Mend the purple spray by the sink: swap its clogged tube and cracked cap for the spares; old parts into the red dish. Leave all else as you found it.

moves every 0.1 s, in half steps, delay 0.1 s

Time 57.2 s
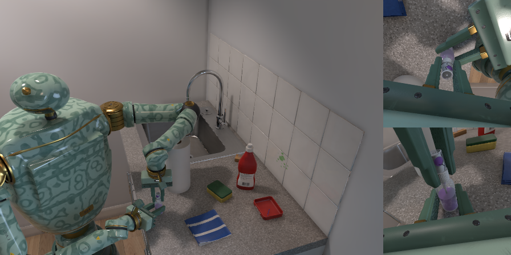C531 R468721467560526575578501437030e370714395 L466711466500600499400500500021e495651533

L499502502502524501500
L500498500
L500498500500492500500
L500500500500454500500
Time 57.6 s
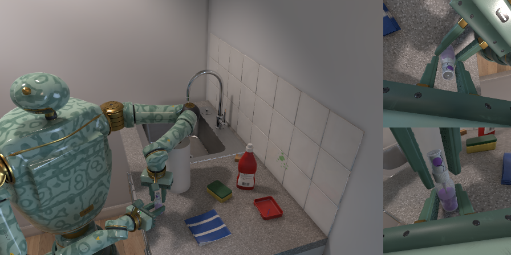C531 R468721467561526575578500437030e370714395 L466712467500600500402500519032e495652533

L500500500500416500500
L498500499502396501500
L498498499502392501500
L500498500500392500500
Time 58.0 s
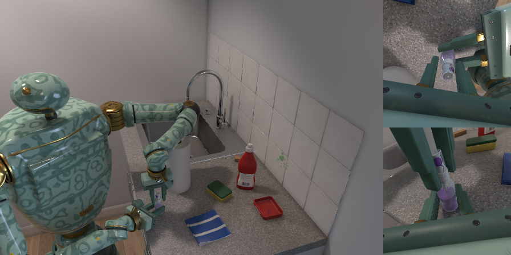C531 R468721467561526575578500437030e370714395 L466712466500600500409500458032e495650533

L499500502501394498500e500474496
L499500502503394499500
L498498499502392501500
L498498499502392501500
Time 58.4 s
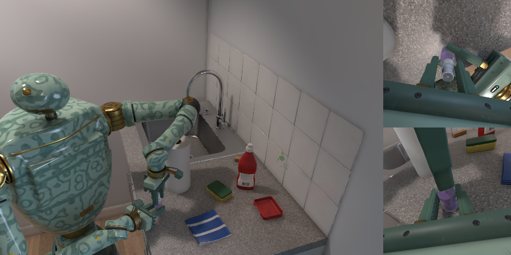C531 R468721467561525575578500437030e370714395 L466712467500600500467500406032e495645532

L500498500502394501500
L500498500502392501500
L500500500500392500500
L500500500503394499500
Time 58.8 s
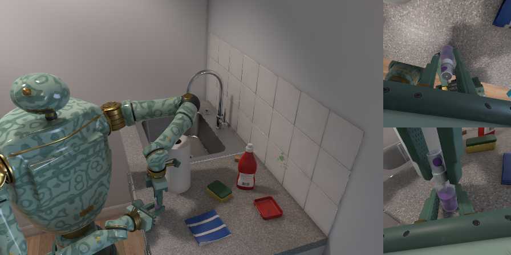C531 R468721467561526575578500437030e370714395 L466712467500600500545500411032e495641532

L498500499502394501500
L498498499502392501500
L500498500502392501500
L500500500502392501500
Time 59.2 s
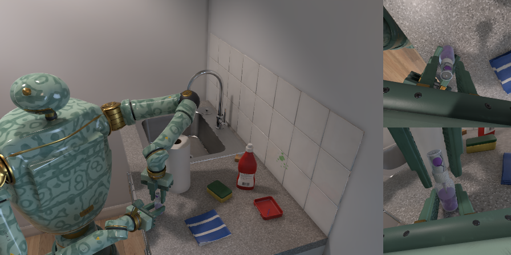C531 R468721467561526575578500437030e370714395 L466712467500600500596500470032e495637530

L500500500502394501500
L500498500503394499500
L497498501503392499500
L497498501500392500500
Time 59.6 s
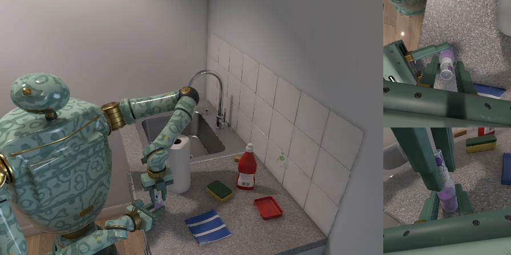C531 R468721467561526575578500437030e370714395 L466712466500600500588500548032e494632529

L500500500500394500500
L500500500502394501500
L500498500502392501500
L498498499500392500500
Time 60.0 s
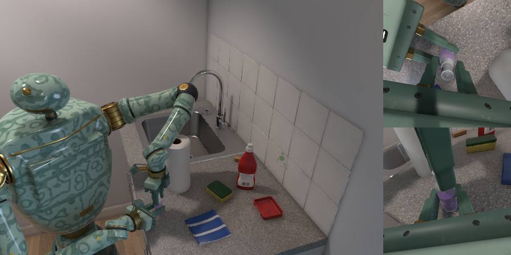C531 R468721467561526575578500437030e370714395 L466712467500600500527500596032e493627527

L498500499500400500500
L500500500500438500500
L500498500500478500500
hold
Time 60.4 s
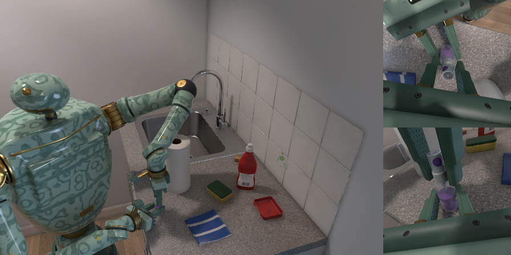C531 R468721467561526575578500437030e370714395 L466712467500600500469500595032e491623526

L500498500500500500468
L500500500
L500500500
hold
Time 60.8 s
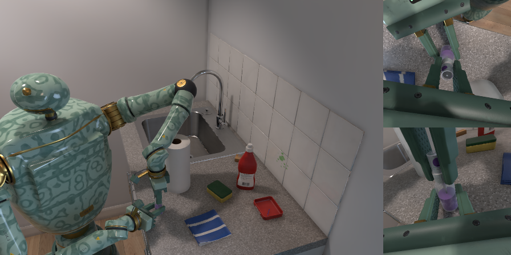C531 R468721467561526575578500437030e370714395 L466712467500600500469500595021e491623526

hold
hold
L500500500500546500500
L500500500498592499500
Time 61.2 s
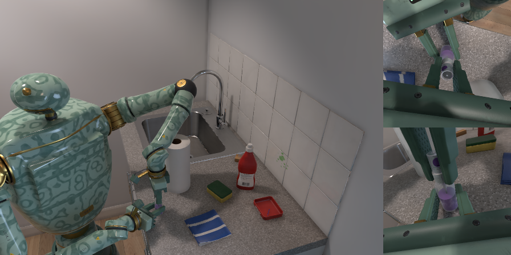C531 R468721467561526575578500437030e370714395 L466712467500600500473500596020e491623526

L500500500498608499500
L500500500498608499500
L500500500498610499500
L500500500498610499500
